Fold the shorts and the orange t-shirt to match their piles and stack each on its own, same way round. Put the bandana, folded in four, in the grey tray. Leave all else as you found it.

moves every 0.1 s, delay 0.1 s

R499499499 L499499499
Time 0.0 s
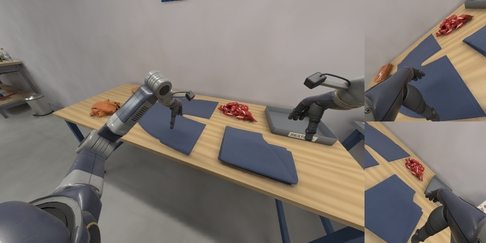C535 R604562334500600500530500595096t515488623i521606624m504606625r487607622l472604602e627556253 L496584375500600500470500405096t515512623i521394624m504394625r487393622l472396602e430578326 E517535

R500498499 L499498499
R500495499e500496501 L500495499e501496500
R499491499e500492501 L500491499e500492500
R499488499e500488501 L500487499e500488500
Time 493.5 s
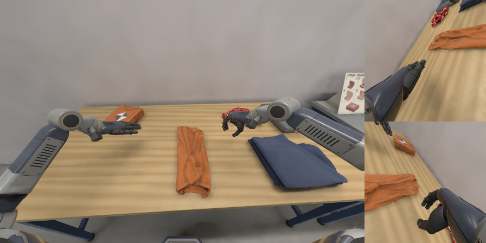C540 R561604357495600507443491582033t515523625i523571626m506571626r490540566l479539559e626560270 L435611346502600501439502421030t555396575i527356597m504347602r482355598l460377585e386593263 E500540

L530504488504513494500
L531504488504513494500e507514499
L532505488504512494500e507514499
L531506488504512494500e509515499
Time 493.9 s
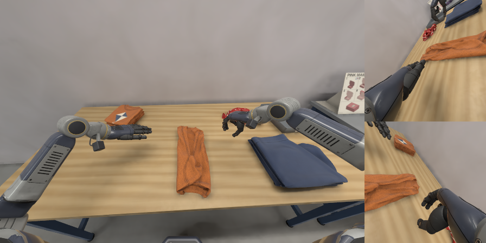C540 R561604357495600507443491582033t515523625i523571626m506571626r490540566l479539559e626560270 L448613342511599506426512434030t555396575i527356597m504347602r482355598l460377585e389600262 E500540

L531506489504513494500e510515500
L531507489504513494500
L531508489504513494500
L531507490504513493500
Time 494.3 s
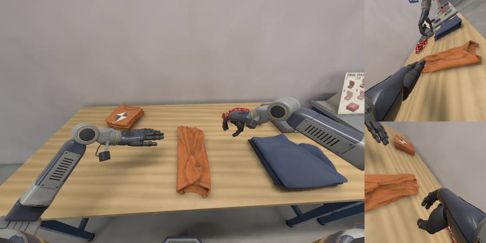C540 R561604357495600507443491582033t515523625i523571626m506571626r490540566l479539559e626560270 L462616337521597509416523450030t555396575i527356597m504347602r482355598l460377585e393606262 E500540

L530507490504513493500
L530508490504512494500
L530508490504512494500e511510504
L530508491503511495500
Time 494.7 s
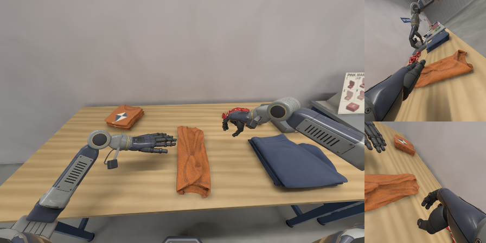C540 R561604357495600507443491582033t515523625i523571626m506571626r490540566l479539559e626560270 L476620333532594510411533469030t555396575i527356597m504347602r482355598l460377585e399613263 E500540

L530509491502510495500
L531510491502508495500
L530510492501507496500
L530510492500507496500e511505509
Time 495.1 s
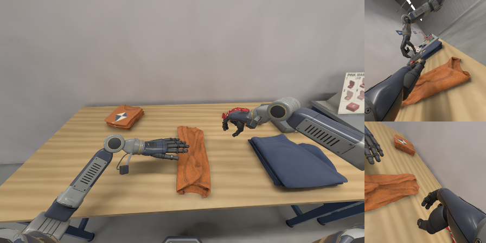C540 R561604357495600507443491582033t515523625i523571626m506571626r490540566l479539559e626560270 L490624330540591508410541483030t555396575i527356597m504347602r482355598l460377585e404617265 E500540

L530511492501507496500
L530512493501506496500
L530512493500507496500
L530513493500507496500
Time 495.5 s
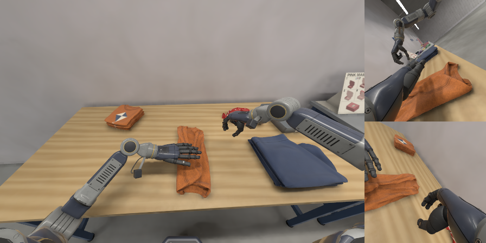C540 R561604357495600507443491582033t515523625i523571626m506571626r490540566l479539559e626560270 L503629327546589504411546492030t555396575i527356597m504347602r482355598l460377585e410620269 E500540

L526511493501506497500
L520508495501504497500
L512505497501503498500
L505502498
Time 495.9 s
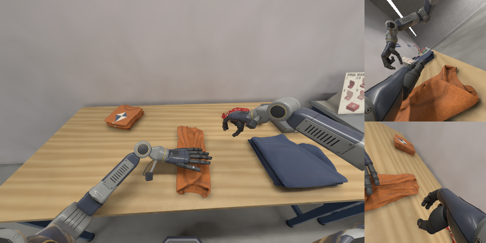C540 R561604357495600507443491582033t515523625i523571626m506571626r490540566l479539559e626560270 L514633324550587500413550500030t555396575i527356597m504347602r482355598l460377585e416622272 E500540

hold
hold
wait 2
L499501499
L499503499e498499500
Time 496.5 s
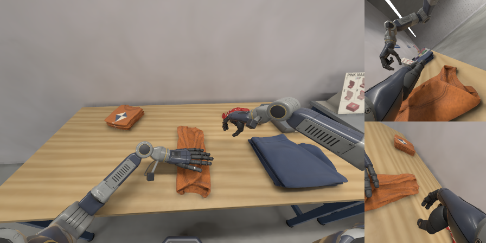C540 R561604357495600507443491582033t515523625i523571626m506571626r490540566l479539559e626560270 L515634324550587500413550501030t555396575i527356597m504347602r482355598l460377585e417622273 E500540

L499505499
L499505499
L499505499
L499505499
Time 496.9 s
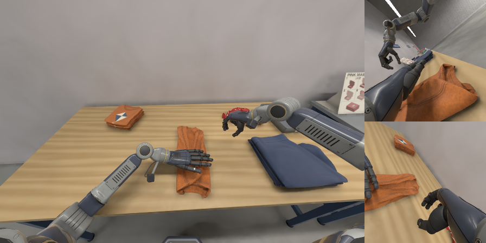C540 R561604357495600507443491582033t515523625i523571626m506571626r490540566l479539559e626560270 L515636324550587500413550501030t555396575i527356597m504347602r482355598l460377585e417623272 E500540

L500505499
L500505499
L499505499
L499505500
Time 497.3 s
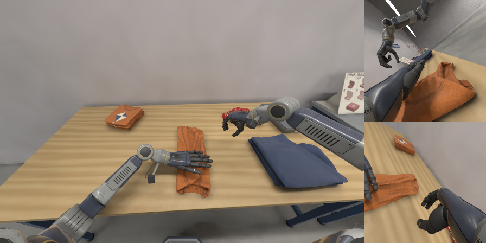C540 R561604357495600507443491582033t515523625i523571626m506571626r490540566l479539559e626560270 L515638324550587500413550501030t555396575i527356597m504347602r482355598l460377585e417623271 E500540

L500506499
L500505499
L499505499
L499505499
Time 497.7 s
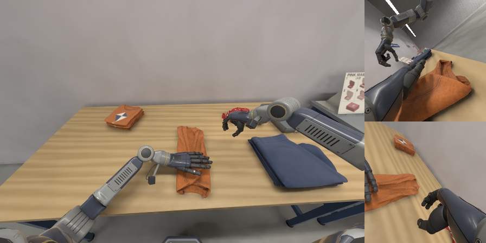C540 R561604357495600507443491582033t515523625i523571626m506571626r490540566l479539559e626560270 L515641324550587500413550501030t555396575i527356597m504347602r482355598l460377585e418624270 E500540

L499505499
L499505499
L500506499
L500506499
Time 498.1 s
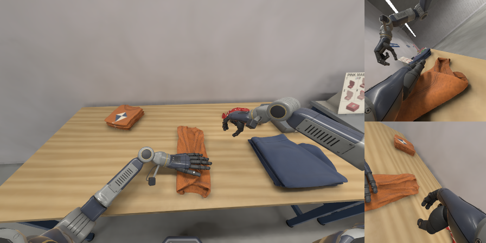C540 R561604357495600507443491582033t515523625i523571626m506571626r490540566l479539559e626560270 L514643324550587500413550501030t555396575i527356597m504347602r482355598l460377585e419625269 E500540

L500505499
L499505499
L499505499
L499505499
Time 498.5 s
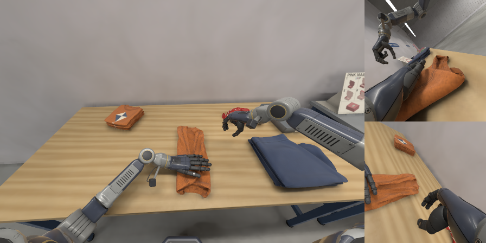C540 R561604357495600507443491582033t515523625i523571626m506571626r490540566l479539559e626560270 L515646324550587500413550501030t555396575i527356597m504347602r482355598l460377585e419626268 E500540

hold
hold
hold
L500500499
L500502499
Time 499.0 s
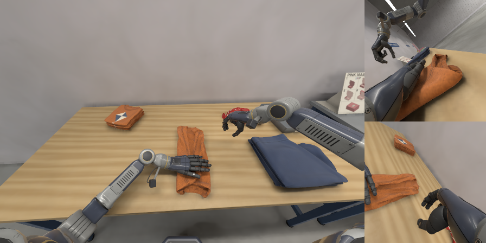C540 R561604357495600507443491582033t515523625i523571626m506571626r490540566l479539559e626560270 L515647324550587500413550501030t555396575i527356597m504347602r482355598l460377585e420626268 E500540

L499504499
L499504499
L500503499
L500503499
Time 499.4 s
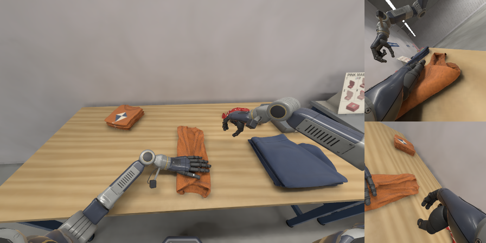C540 R561604357495600507443491582033t515523625i523571626m506571626r490540566l479539559e626560270 L515649324550587500413550501030t555396575i527356597m504347602r482355598l460377585e420627267 E500540

L499504499
L499504499
L500503499
L500503499
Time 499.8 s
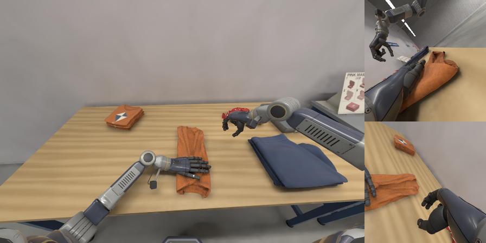C540 R561604357495600507443491582033t515523625i523571626m506571626r490540566l479539559e626560270 L515651324550587500413550501030t555396575i527356597m504347602r482355598l460377585e421627267 E500540

L499503499
L499503499
L500503499
hold
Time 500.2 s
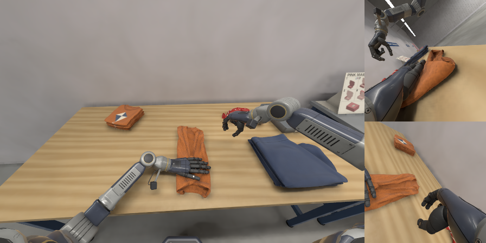C540 R561604357495600507443491582033t515523625i523571626m506571626r490540566l479539559e626560270 L515652324550587500413550501030t555396575i527356597m504347602r482355598l460377585e421627266 E500540

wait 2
L499500499t500500499
L499503499
L499505499
L500505499t501500500
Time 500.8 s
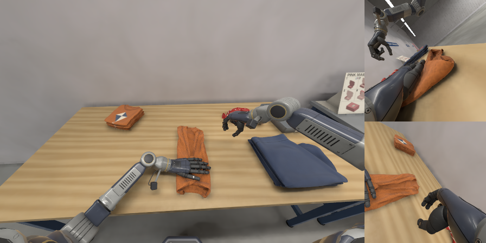C540 R561604357495600507443491582033t515523625i523571626m506571626r490540566l479539559e626560270 L515653324550587500413550501030t555396574i527356597m504347602r482355598l460377585e422628266 E500540

L500505500
L500506499
hold
L499505500500500500500
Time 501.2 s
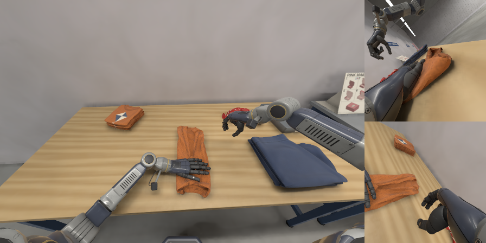C540 R561604357495600507443491582033t515523625i523571626m506571626r490540566l479539559e626560270 L515654324550587500413550500030t556396574i527356597m504347602r482355598l460377585e422628266 E500540

L500505500t500500501
hold
Lt499500501
Lt499500501
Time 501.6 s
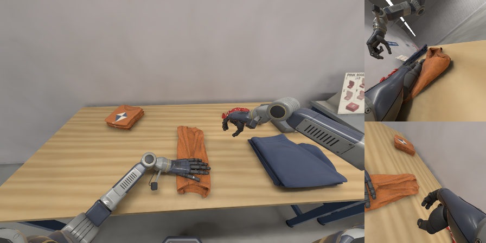C540 R561604357495600507443491582033t515523625i523571626m506571626r490540566l479539559e626560270 L515654324549587500413549500030t557396574i527356597m504347602r482355598l460377585e422628266 E500540

Lt498500501
L500500500t499501501
L500492499t500501501
L499482499t500500501
L499471499
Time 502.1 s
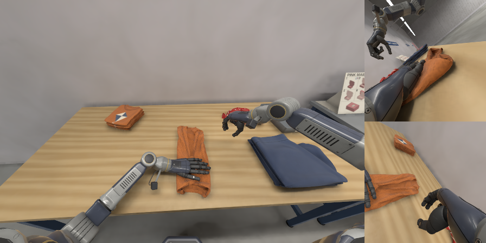C540 R561604357495600507443491582033t515523625i523571626m506571626r490540566l479539559e626560270 L515653324549587500413549500030t555397575i527356597m504347602r482355598l460377585e422628266 E500540

L499467499t500499499
L499469499e492491510
L499475499e492492509
L499479499500500499500t501500500e494494508
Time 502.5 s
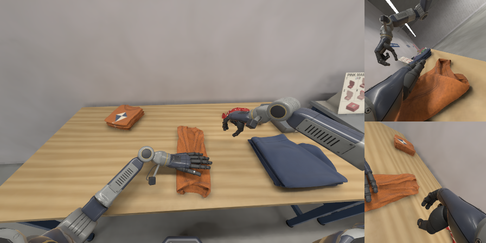C540 R561604357495600507443491582033t515523625i523571626m506571626r490540566l479539559e626560270 L515640324550587500413550500030t556396574i527356597m504347602r482355598l460377585e419625270 E500540

L499484500500499499500
L499490502t499500500
L498494506501498500500t497499500
L497495512501497500500t496499500
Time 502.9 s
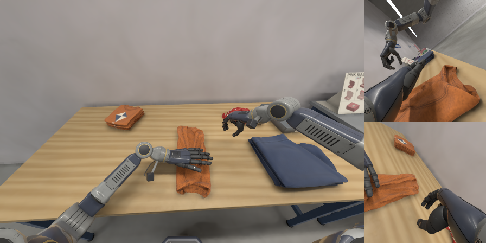C540 R561604357495600507443491582033t515523625i523571626m506571626r490540566l479539559e626560270 L514633325550586500414550500030t557397574i527356597m504347602r482355598l460377585e417623272 E500540

L496495518500497500500t499500500
L495496524
L495497528500497499500
L495498531500497499500t501500500e502489518
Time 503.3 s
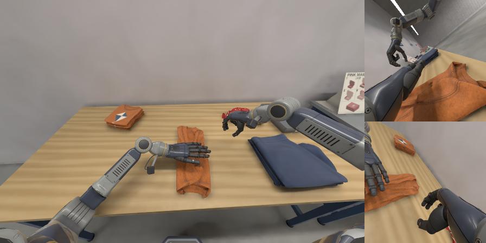C540 R561604357495600507443491582033t515523625i523571626m506571626r490540566l479539559e626560270 L513632333550587502413550497030t554396574i527356597m504347602r482355598l460377585e417620277 E500540

L494498529500497500500e502488518
L495498523e502491514
L497499514501499500500
hold
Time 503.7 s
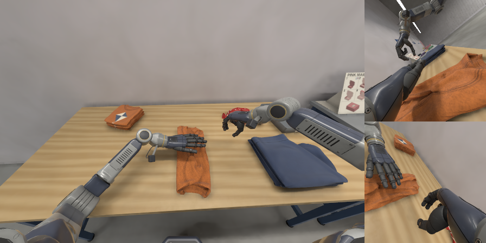C540 R561604357495600507443491582033t515523625i523571626m506571626r490540566l479539559e626560270 L511631345550586504414550493030t556396574i527356597m504347602r482355598l460377585e418616284 E500540

hold
hold
hold
hold
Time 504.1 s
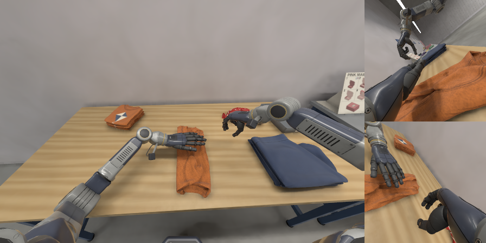C540 R561604357495600507443491582033t515523625i523571626m506571626r490540566l479539559e626560270 L511631347550586505414550493030t556396574i527356597m504347602r482355598l460377585e419616285 E500540

L499500499
hold
L499500499
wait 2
R494501493500504500500t500496500i500504500m500504500 L494499495500500501500
R488503486499508500500t500488500i500512500m500513500 L487499491500501502500
R482505479499511499500t500480500i500520500m500520500 L481499486500502502500
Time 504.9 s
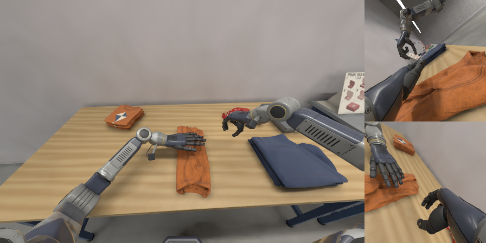C540 R560604356495600507445491583035t515522625i523572626m506572626r490540566l479539559e626559269 L510631346550587505414550493030t556396574i527356597m504347602r482355598l460377585e418616284 E500540

R477509475498515499500t500475500i500524500m500524500 L477498484499502503500
R474511475497516499500t500481499i500515500m500518499e492478512 L476499483499502503500
R473513477497516499500i500509499e489484520 L477500484499503503500
R474514479498515499500 L479501485499503504500
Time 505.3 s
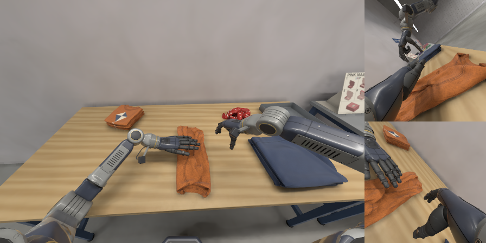C540 R552608346497600505463495593088t515495625i524598626m506598626r490540566l479539559e625551271 L501631340546589503412546495030t556396574i527356597m504347602r482355598l460377585e413617278 E500540

R474515481499514499500m500501500 L480502485500502505500e488497490
R474517483499513500500 L482506485500502504500
R474519484498511500500 L482510486500502504500
R474521485498511500500 L484514487500501505500
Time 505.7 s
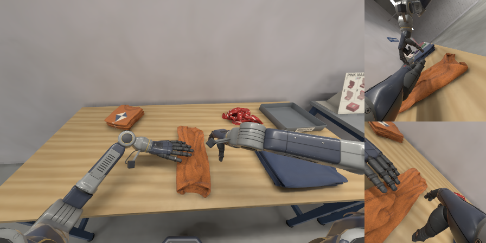C540 R541615338499600503483497598094t515492624i524601625m506601625r490540566l479539559e619551283 L492632334541591501409541498030t556396574i527356597m504347602r482355598l460377585e409617273 E500540

R474522486499511500500 L486516488500501505500
R479519490499509500500e475511529 L489515490499501503500
R485514493499506500500e480509520 L492511493499501502500
R492507496e490505510 L496506496
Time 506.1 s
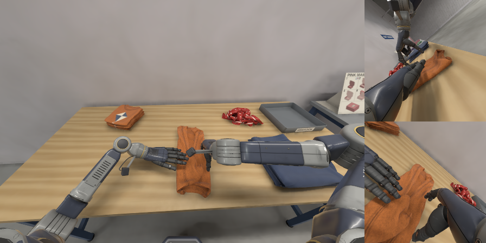C540 R530624333500600501498499600094t515492624i524601625m506601625r490540566l479539559e608558297 L486639329536593500407536499030t556396574i527356597m504347602r482355598l460377585e408619266 E500540

Re496503503
hold
hold
hold
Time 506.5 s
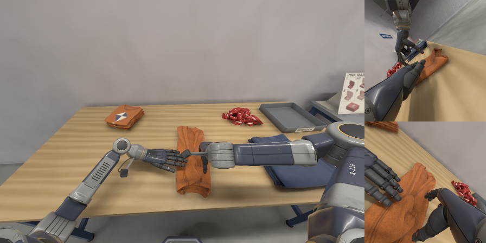C540 R528626332500600500500500600094t515492624i524601625m506601625r490540566l479539559e606559299 L484641328535594500406535500030t556396574i527356597m504347602r482355598l460377585e408620266 E500540

hold
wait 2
R500502499 L501501500
R500505499 L501504500
R500509499 L500506499
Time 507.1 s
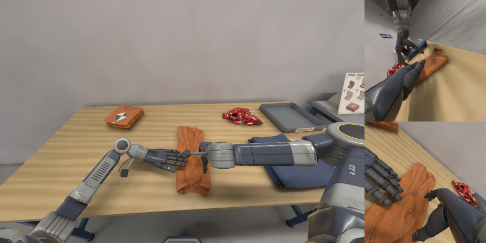C540 R528627332500600500500500600094t515492624i524601625m506601625r490540566l479539559e606559299 L485641328535594500406535500030t556396574i527356597m504347602r482355598l460377585e408620266 E500540

R500511499 L500508498
R500512499 L500509499
R500512499 L500508499
R500510499e496503502 L500506499
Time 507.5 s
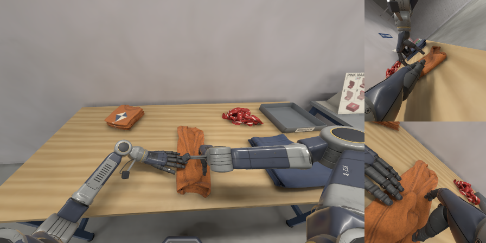C540 R528632332500600500500500600094t515492624i524601625m506601625r490540566l479539559e605563300 L485645328535594500406535500030t556396574i527356597m504347602r482355598l460377585e409621265 E500540

R500507499e497500502 L500505499
R500503500e499501501 Le498498501
Re500501500
hold
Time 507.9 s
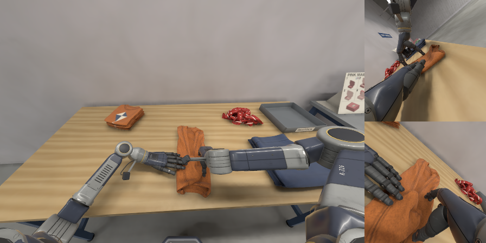C540 R528634332500600500500500600094t515492624i524601625m506601625r490540566l479539559e605564300 L485647328535594500406535500030t556396574i527356597m504347602r482355598l460377585e409621264 E500540

hold
hold
L500500499
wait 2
L500500499
hold
L500501499
R500500499
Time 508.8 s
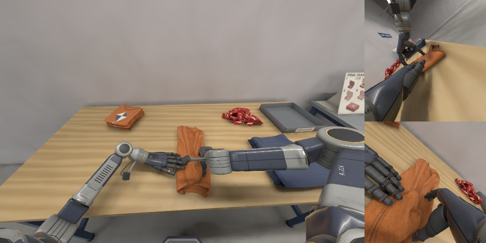C540 R528634332500600500500500600094t515492624i524601625m506601625r490540566l479539559e605564300 L485647328535594500406535500030t556396574i527356597m504347602r482355598l460377585e409621264 E500540

hold
hold
hold
L500500499
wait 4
R503500499 L499500499
R506500499 L498500499
